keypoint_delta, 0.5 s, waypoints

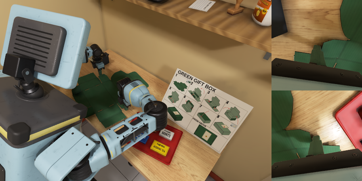R -60 879 682, 0 100 0, 54 0 -84, 0. L -273 879 1019, 0 100 1, 54 1 -84, 0. Base. Camera 902, 0 72 69, 100 0 0

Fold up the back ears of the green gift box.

R493491510496499504501500497 L506492489504499496499499503 B500500500
